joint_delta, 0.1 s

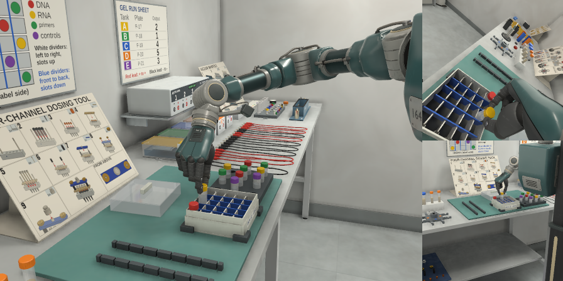R joints 71 64 -84 102 104 -53 -45, 496 -187 94, 0 -2 -100, 29 96 -2, 10, tips 15 28 124, 16 60 125, 7 45 63, -11 42 56, -22 42 51. Torso joints 698. Camera 420 603 439, 6 -96 -28, -100 -6 -2

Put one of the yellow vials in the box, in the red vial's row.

R484495497493494515492490t501511497i501489497m500500500r500500500l501499500
